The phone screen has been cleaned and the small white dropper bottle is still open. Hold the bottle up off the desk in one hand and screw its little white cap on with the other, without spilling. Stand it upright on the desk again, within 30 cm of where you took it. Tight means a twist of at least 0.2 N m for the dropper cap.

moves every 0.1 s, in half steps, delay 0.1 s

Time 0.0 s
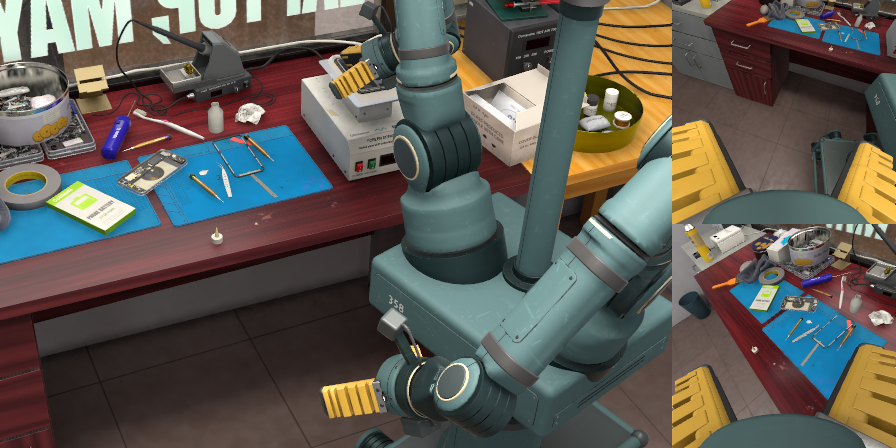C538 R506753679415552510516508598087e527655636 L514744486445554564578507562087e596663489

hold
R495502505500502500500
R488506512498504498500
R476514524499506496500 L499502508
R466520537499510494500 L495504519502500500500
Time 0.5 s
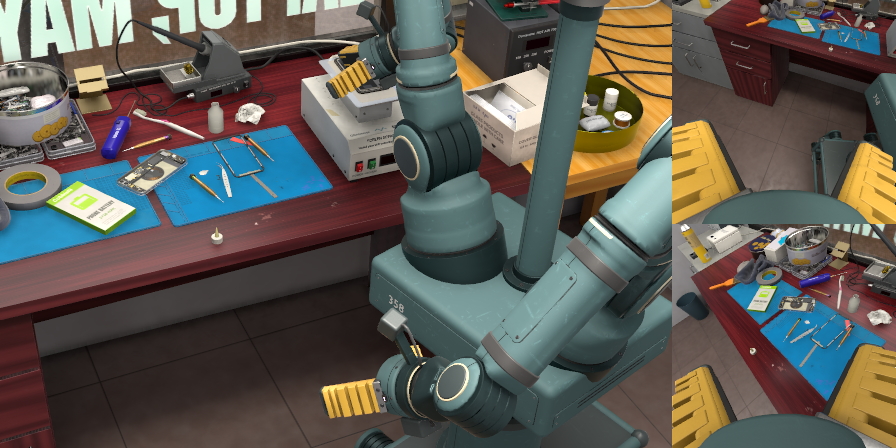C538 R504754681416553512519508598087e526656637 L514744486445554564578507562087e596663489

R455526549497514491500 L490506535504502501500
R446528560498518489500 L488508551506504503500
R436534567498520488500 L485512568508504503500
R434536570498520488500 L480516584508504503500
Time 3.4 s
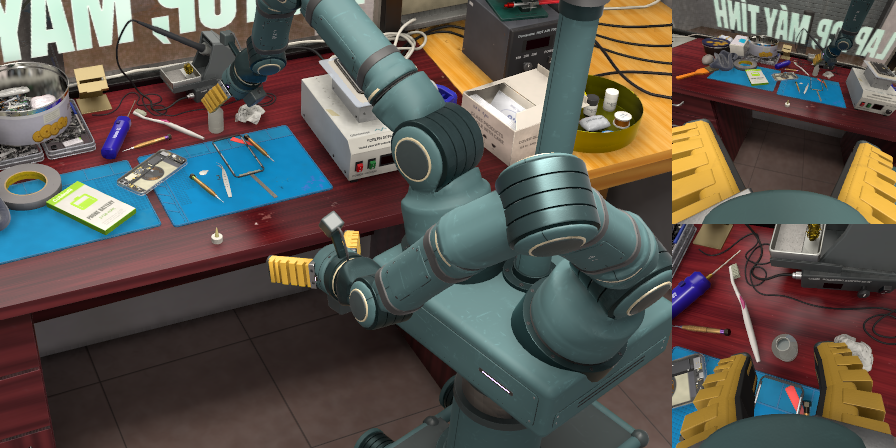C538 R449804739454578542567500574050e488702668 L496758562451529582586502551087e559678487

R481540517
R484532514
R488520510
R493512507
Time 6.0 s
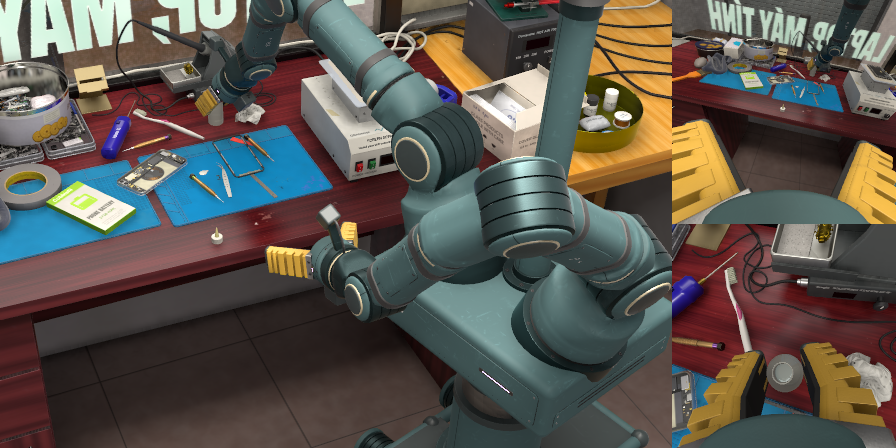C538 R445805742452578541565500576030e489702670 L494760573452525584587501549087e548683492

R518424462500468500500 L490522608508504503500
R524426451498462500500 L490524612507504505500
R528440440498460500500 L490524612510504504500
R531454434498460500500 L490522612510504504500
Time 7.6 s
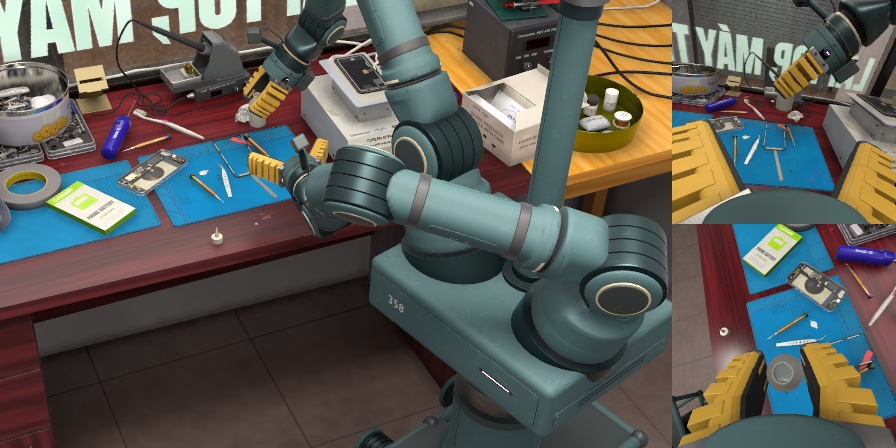C538 R470776691440578481469499595030e510668652 L483781662462501592592500538087e514724557

R513496472498484500500 L485510542
R509496481500490500500 L492506527502500500500
R506498491500494498500 L496502512
hold
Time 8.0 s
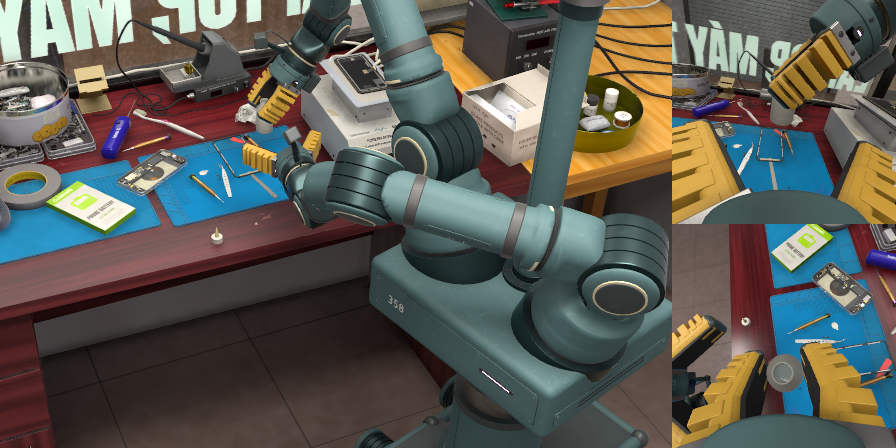C538 R473774685442578474460500591030e510667650 L481783670462500593593500538087e514728562

R500500500500500500500
hold
hold
L494500513500500500482
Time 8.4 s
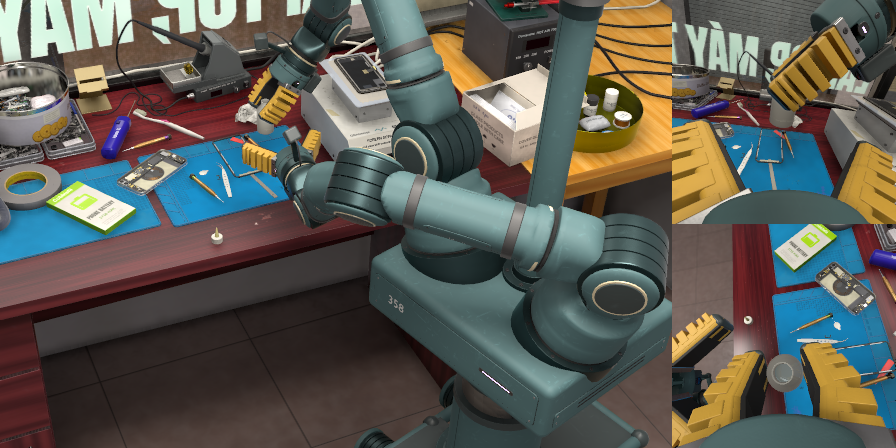C538 R473774685443578474459500591030e510667650 L480783670462500593593500538087e514728562

L487500528500500500464
L481500543
L477502551
L479500551
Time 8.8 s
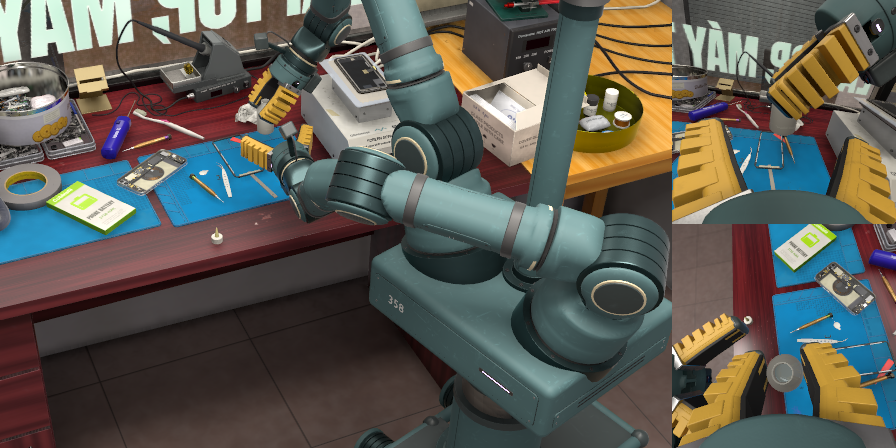C538 R473774685443578474459500591030e510667650 L477783676462500593593500538057e516732569

L485500542
L487500530
L493500519
L496500510
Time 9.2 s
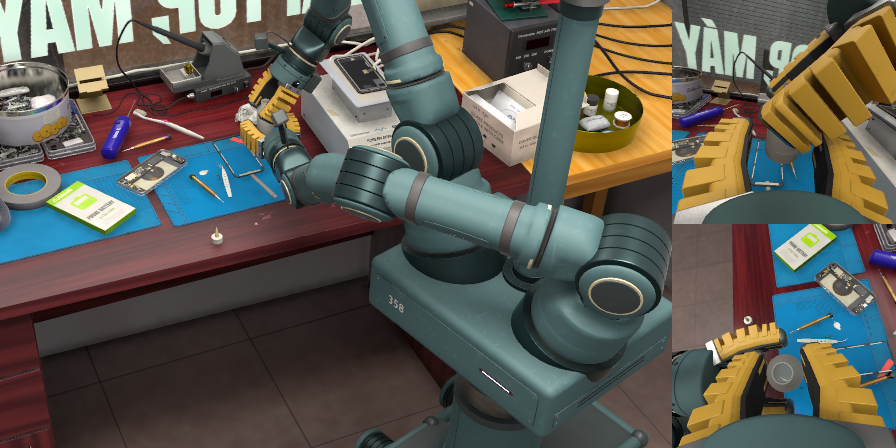C538 R473774685443578474459500591030e510667650 L474783684462500593593500538052e518735574

hold
hold
L500500500500500500467
hold
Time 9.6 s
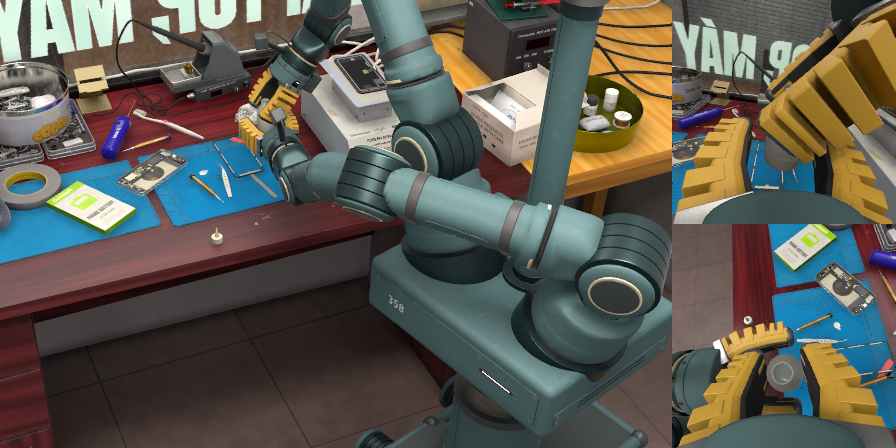C538 R473774685443578474459500591030e510667650 L474783685462500593593500538052e518735575

hold
hold
hold
hold
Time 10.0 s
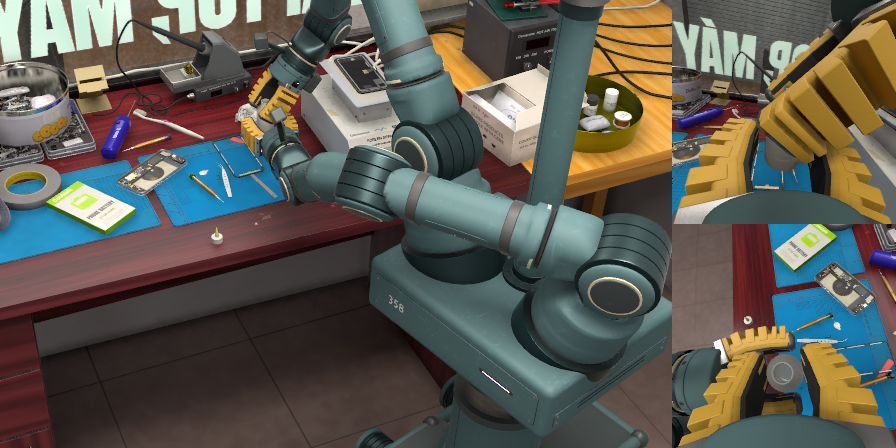C538 R473774685443578474459500591030e510667650 L474783685462500593593500538029e518735575

R500500500
hold
hold
L500500500500500500492
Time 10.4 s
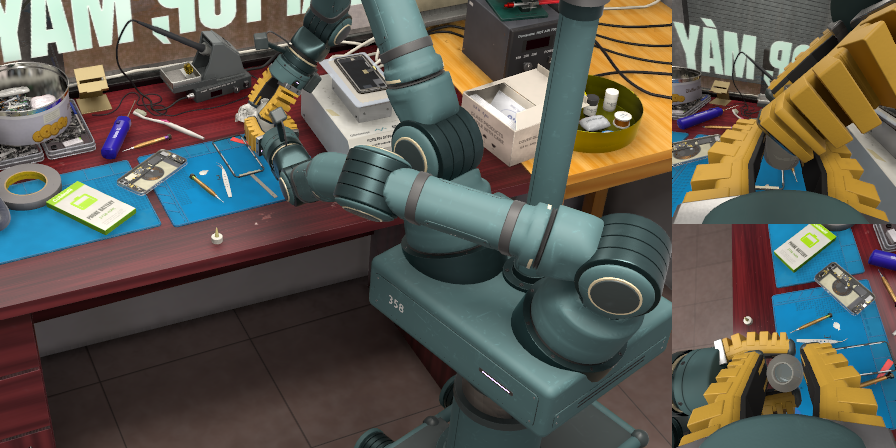C538 R473774685443578474459500591030e510667651 L474783685462500593593500538029e518735575

hold
hold
hold
L500500500500500500504
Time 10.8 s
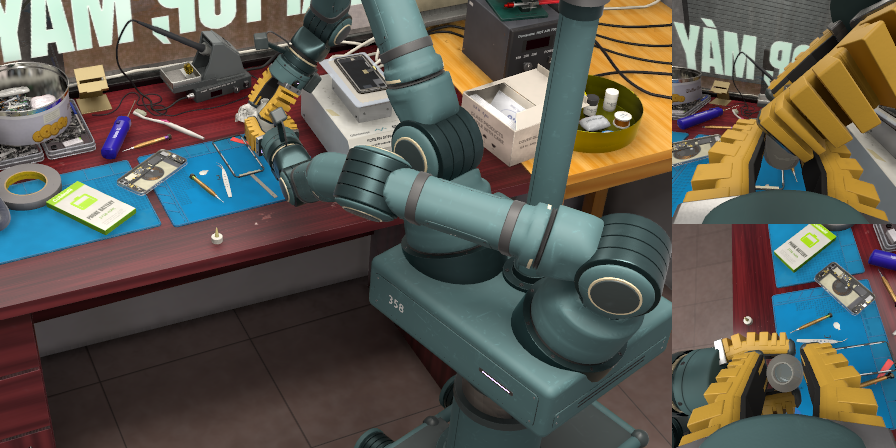C538 R473775685443578474459500591030e510667651 L474783685462500592592500538028e518735575

hold
hold
R500500500500500500514
hold
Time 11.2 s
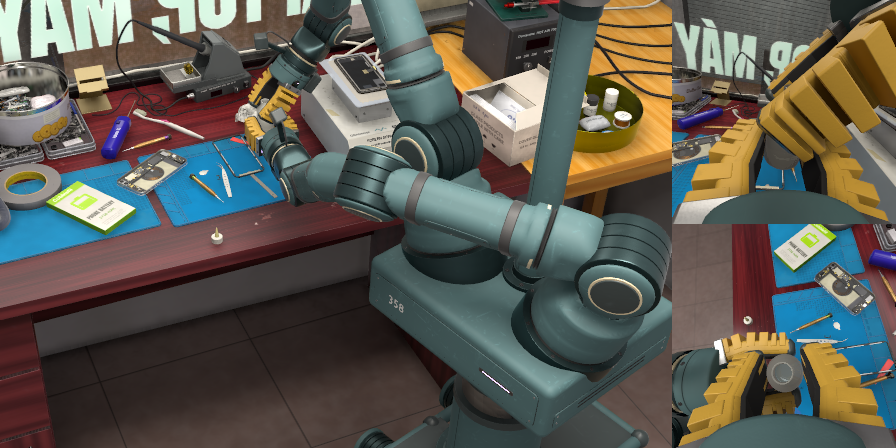C538 R473775685443578474459500591030e510667651 L474783685462500592592500538028e518735575

hold
hold
hold
hold
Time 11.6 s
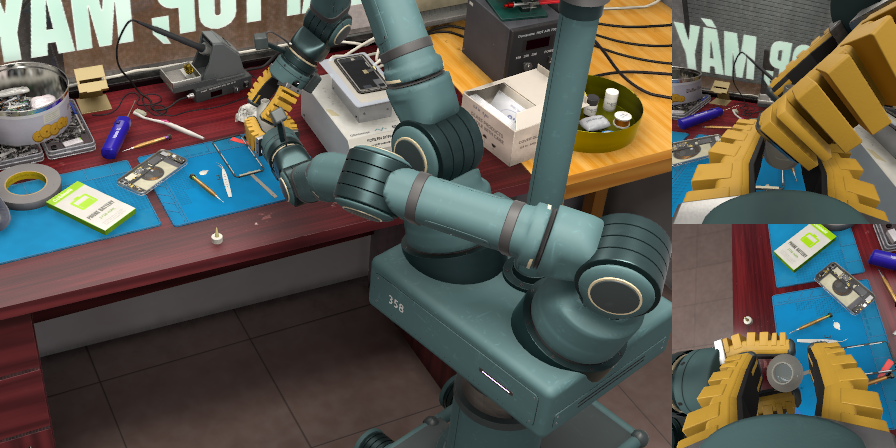C538 R473775685443578474459500591042e510667651 L474783685462500592592500538029e518735575

R504496501
R510486504
R515472507
R517456509500498498500
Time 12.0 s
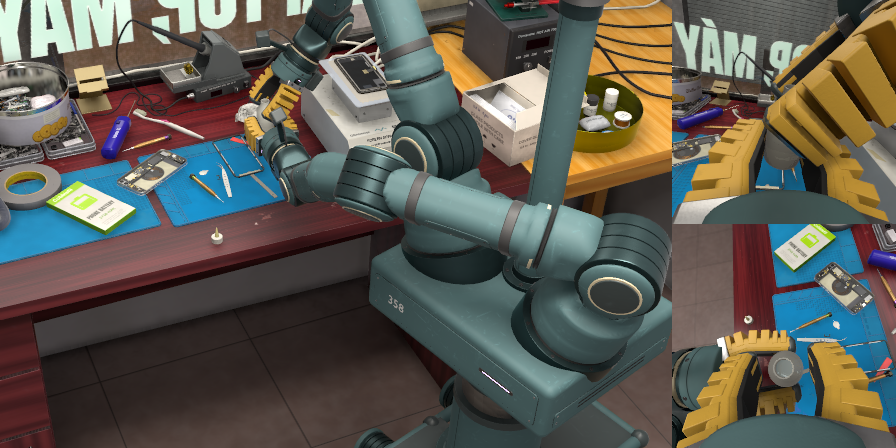C538 R475772686443578474459500591042e512666649 L474783685462500592592500538029e518735575

R519438509503494496500
R519420507503492496500
R511412498503488492500
R493416479506482489500
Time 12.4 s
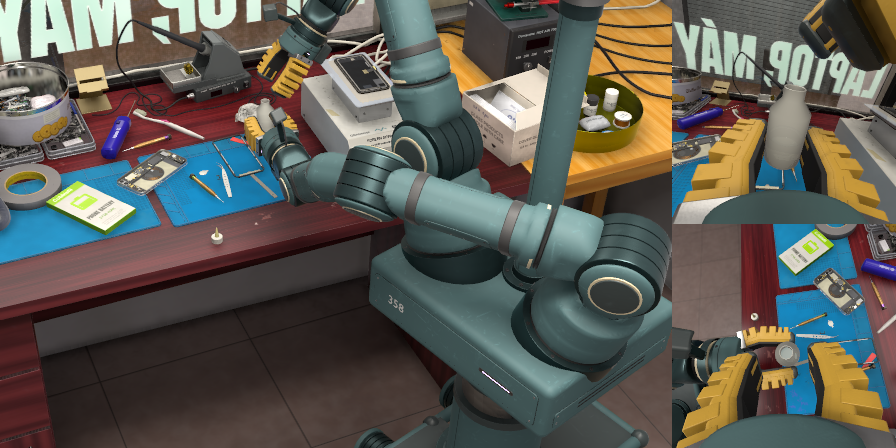C538 R478757687447580473454500589042e519659641 L474783685462500592592500538029e518735575

R473436453510476486500
R453462429513472484500
R443486418515472482500
R439494417515472482500
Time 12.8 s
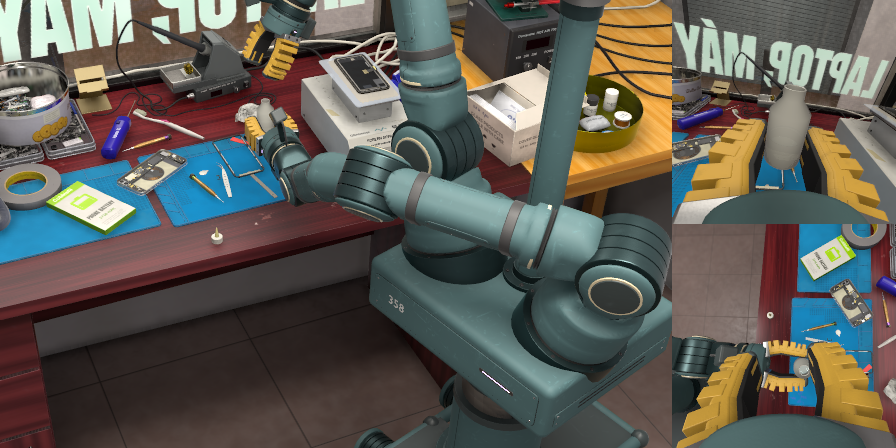C538 R470747674461588472439498579042e526654631 L474783685462500592592500538029e518735575

R441502417515470484500
R444512422515470484500
R449532429517470485500
R457552442517472485500
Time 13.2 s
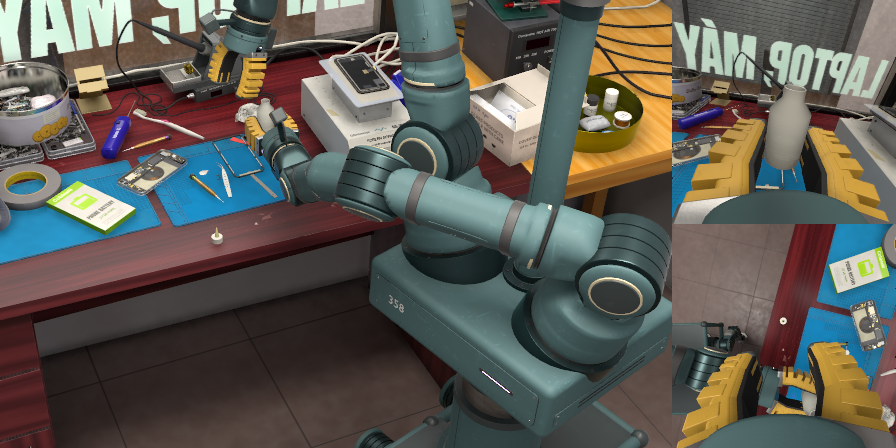C538 R459750658478594476424498564042e525654630 L474783685462500592592500538029e518735575

R465574454516472486500 L500500502
R475590466516474488500
R485602479516476490500
R495604491515480492500
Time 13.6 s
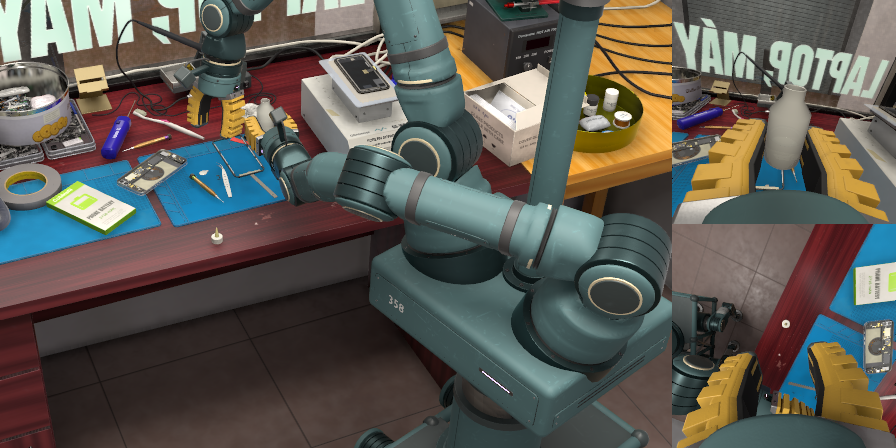C538 R453768651490598484413499549042e513659636 L474783685462500592592500538029e518735575

R500606498513482494500e437544540
R500606500513484494500e435550540
R500602502511484494500
R500602498511484496500
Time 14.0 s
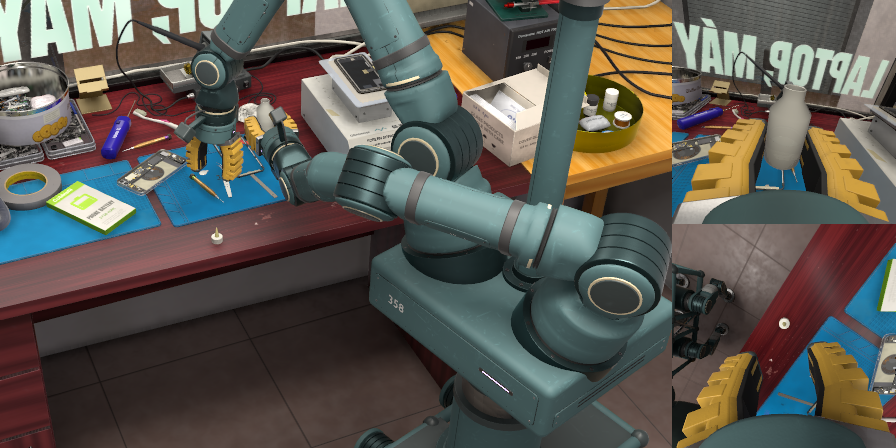C538 R453790650496600492407500537042e499670644 L474783685462500592592500538029e518735575

R502590500511486496500
R502578500511488496500
R500558500509490497500
R500538500506494499500
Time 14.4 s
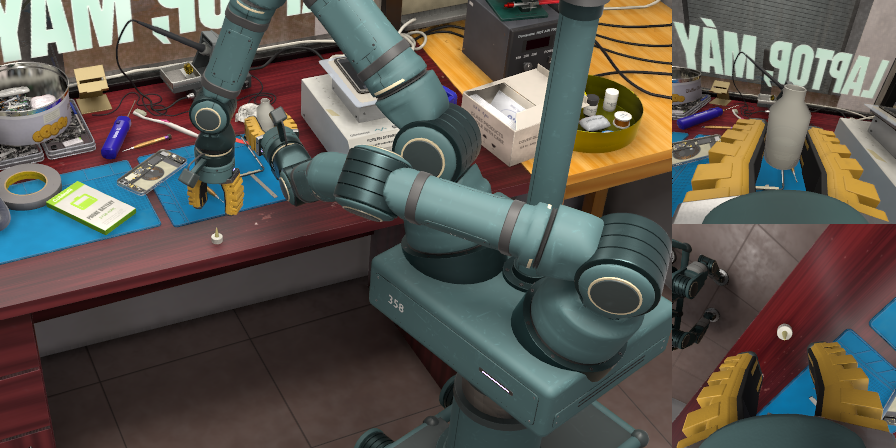C538 R453806650500600499404500529042e486680645 L474783685462500592592500538029e518735575

R502522500
hold
hold
R500498500500498500500
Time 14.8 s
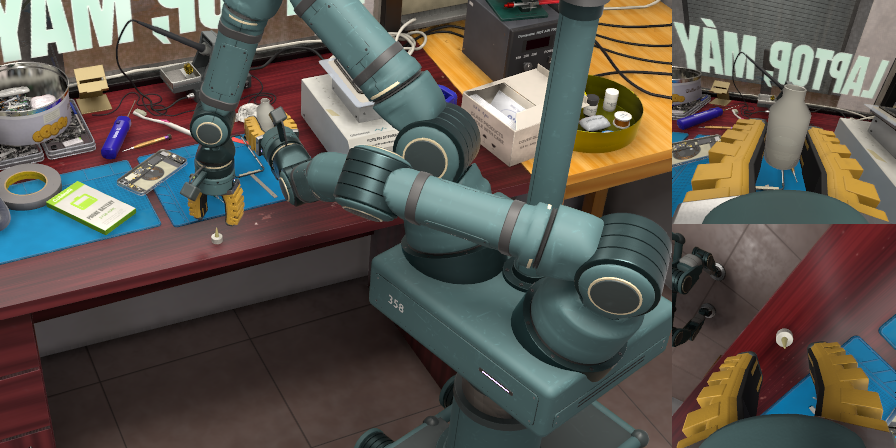C538 R453809650500600500404500528042e484682644 L474783685462500592592500538029e518735575

hold
hold
R500512500500502500496
R500526500
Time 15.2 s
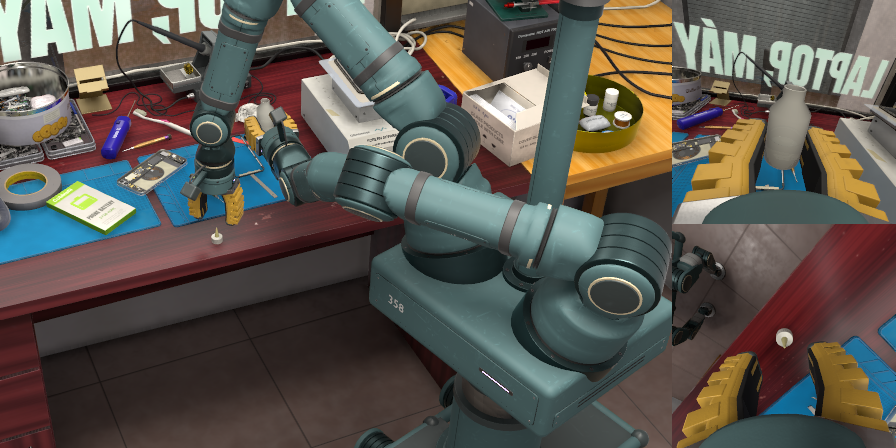C538 R453809650500600500404500527042e484682644 L474783685462500592592500538029e518736575

R500542500
R498548500500498500493
R500544498
R500534500500500500500
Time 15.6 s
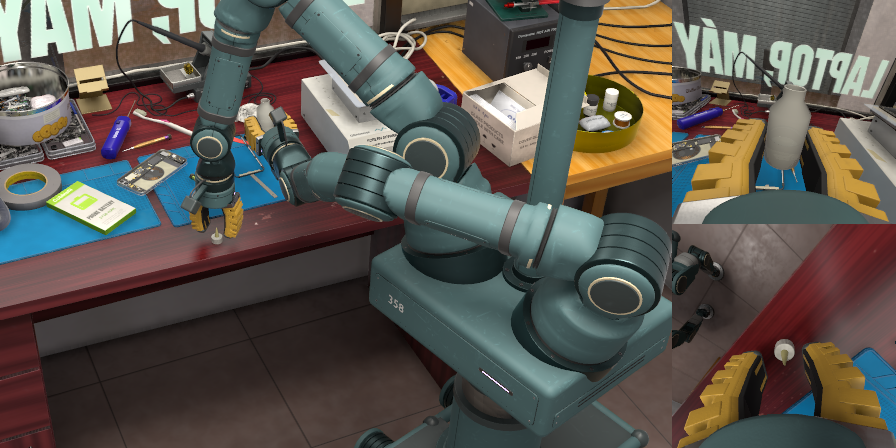C538 R453818650500600500404500527034e478689645 L474783685462500592592500538029e518735575

R500524500
R500514500
R500506498
R500502500
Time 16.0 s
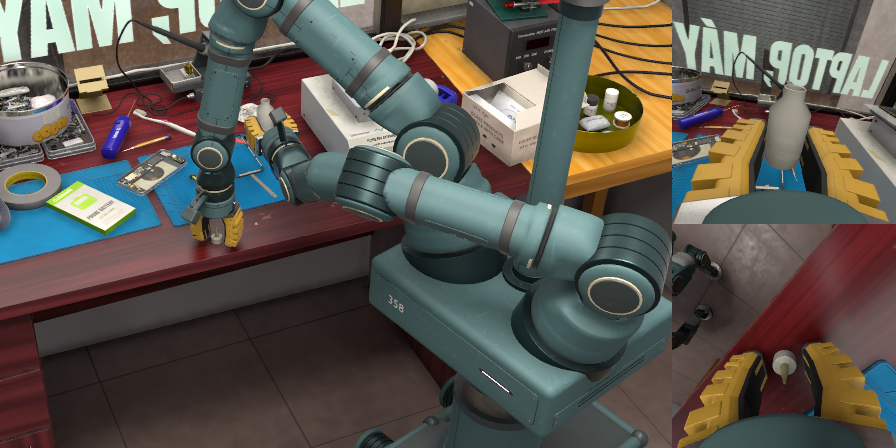C538 R453822650500600500404500527034e476692645 L474783685462500592592500538029e518735575

hold
R500500500500500500476
R500500500
hold
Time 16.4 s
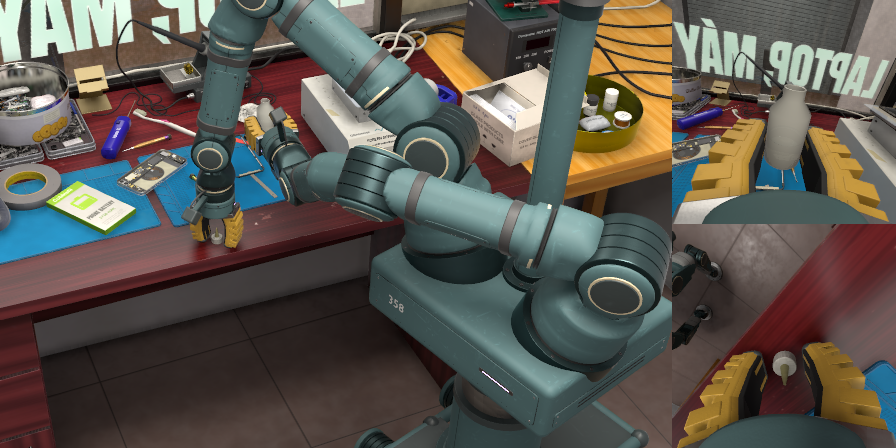C538 R453822650500600500404500527029e476692645 L474783685462500592592500538029e518736575

hold
hold
hold
R500500500500500500496
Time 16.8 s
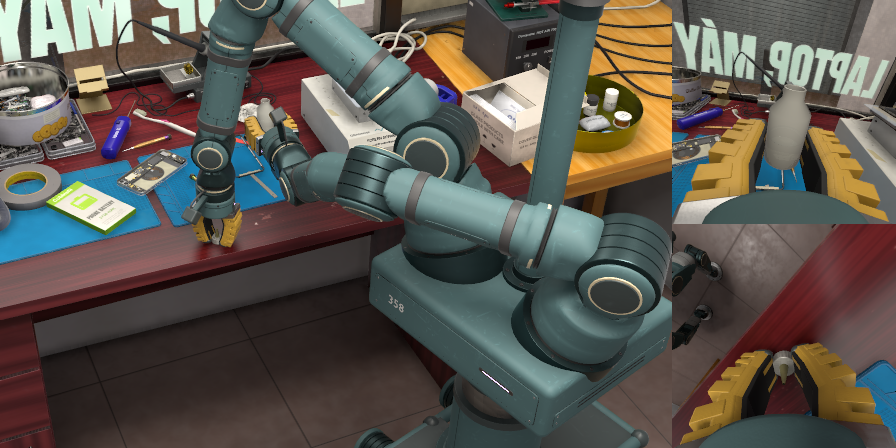C538 R453822650500600500404500527016e476692645 L474783685462500592592500538029e518736575

hold
hold
R500490500500498500500
R500476500500494500500
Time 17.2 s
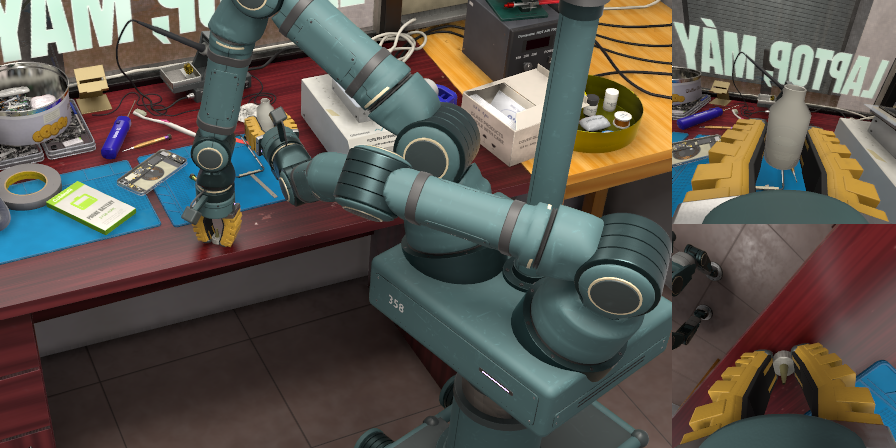C538 R453821650500600500404500527015e476691645 L474783685462500592592500538029e518736575

R499458504500490500500
R496444510500484500500e541458511
R495428517500476500500e556452517
R494418525500468500500
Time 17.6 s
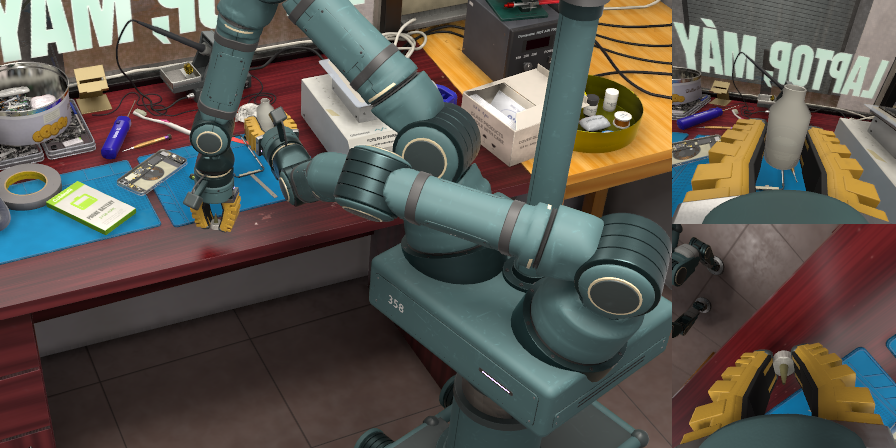C538 R452810652500600500401500516015e484683646 L474783685462500592592500538029e518736575

R491410531500462500500
R491408533500462500500
R491406533500462500500
R493406533500462500500
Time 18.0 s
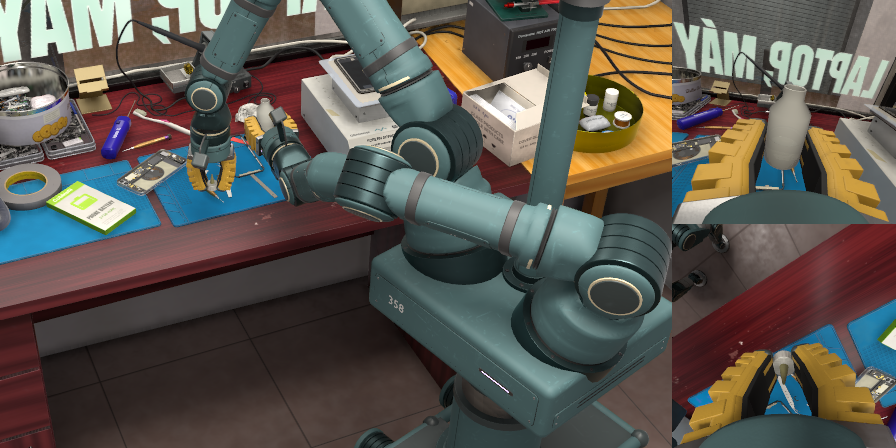C538 R451791659500600500401500489015e497673647 L474783685462500592592500538029e518736575

R494410534500460498500
R497416532498460498500
R503422533498462500500
R509430534500462500500
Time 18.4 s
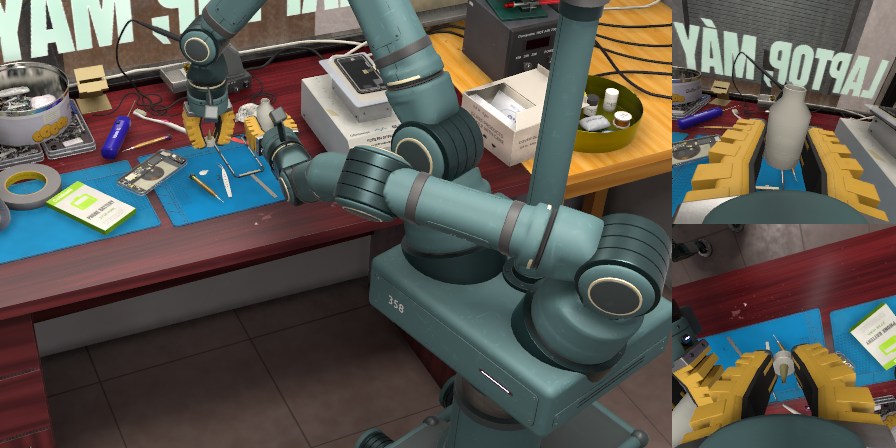C538 R450773665500600500407500462015e506665643 L474783685462500592592500538029e518736575

R516436537500460500500
R524446538500460500500
R536462538500462500500
R546472540500462500500
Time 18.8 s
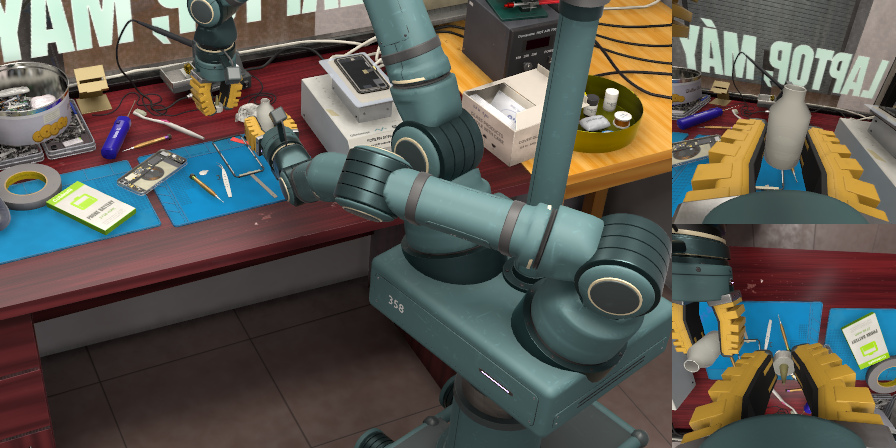C538 R455762673500600500421500438015e513661639 L474783685462500592592500538029e518736575

R556486542500462500500
R562496543500462498500
R562500541500462498500
R559502536500466500500
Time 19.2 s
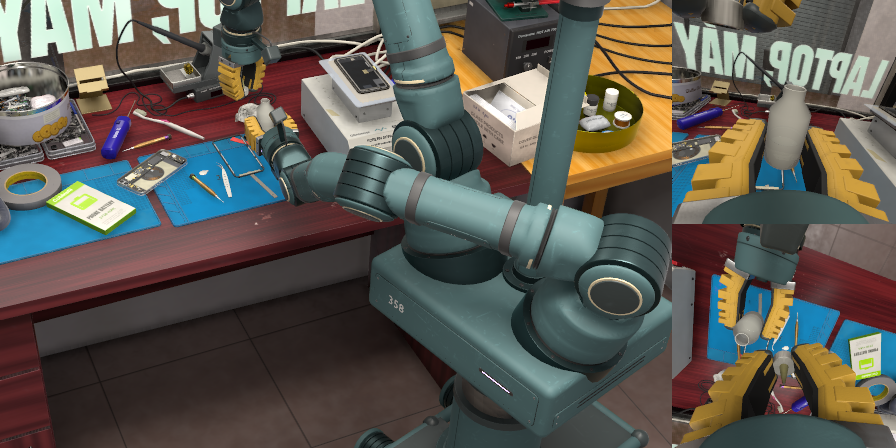C538 R467760682500600500441500419015e516659638 L474783685462500592592500538029e518736575

R544510526500472500500
R526518516500478500500
R513522508500484500500
R504518503500486500500
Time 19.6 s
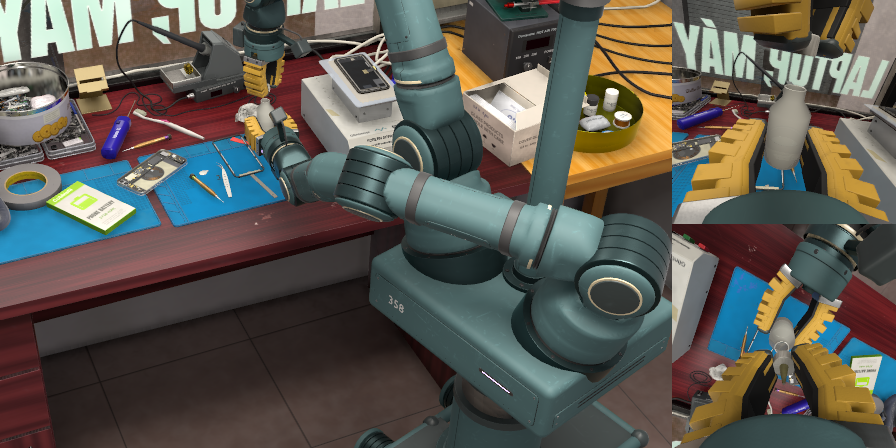C538 R474763686500600500455499411015e517659638 L474783685462500592592500538029e518736575

R500510500502470500500
R500502500502446500500
R500500500500422500500
R500500500500408500500
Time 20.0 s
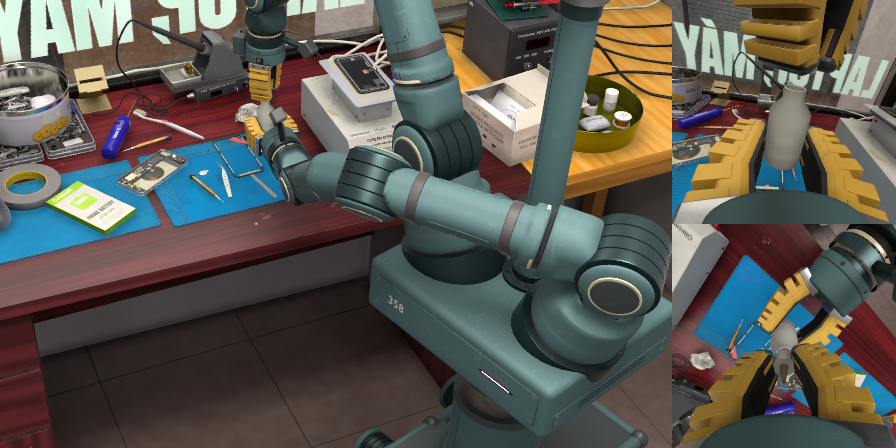C538 R474764686500600500487500401015e517659639 L474783685462500592592500538029e518736575

R500500500500400500500
R500500500500402500500
R500498500500400500500
R500500500500402500500
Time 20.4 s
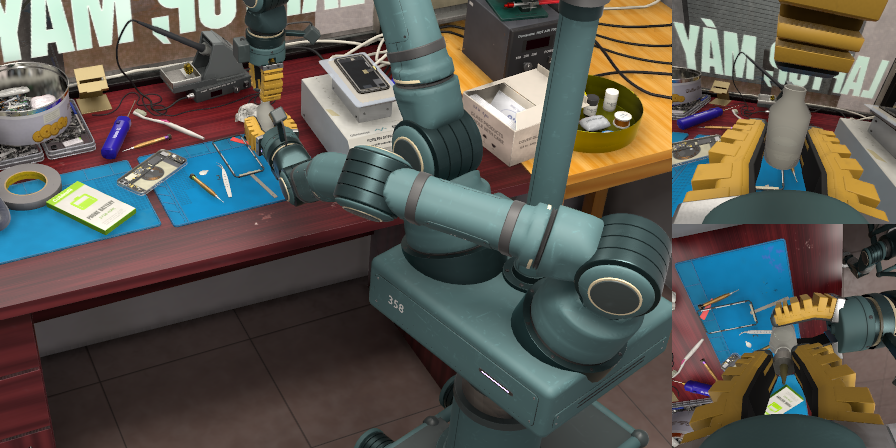C538 R474764686500600500555500416015e516659639 L474783685462500592592500538029e518736575

R500500500500420500500
R500500500500440500500
R500500500500466500500
hold
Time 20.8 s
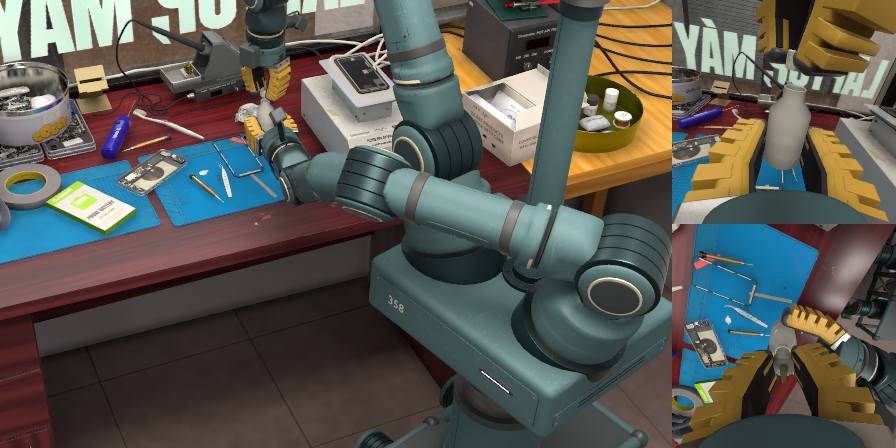C538 R474764686500600500585500448015e516659639 L474783685462500592592500538029e518736575

hold
R498508500
R498514500
R500516500
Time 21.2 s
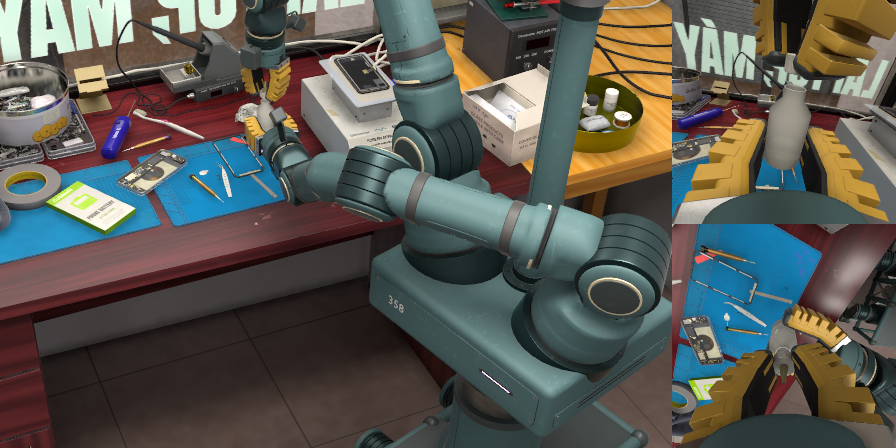C538 R474766686500600500586500448015e516660640 L474783685462500592592500538029e518736575

R500512500
R500512500
R500510500
R500510500
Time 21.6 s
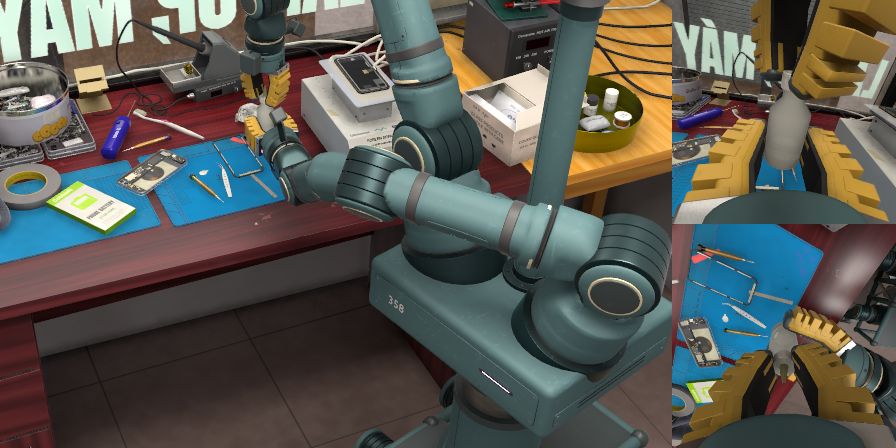C538 R474768686500600500586500448015e515661641 L474783685462500592592500538029e518736575

R500506500
R500504500
hold
hold
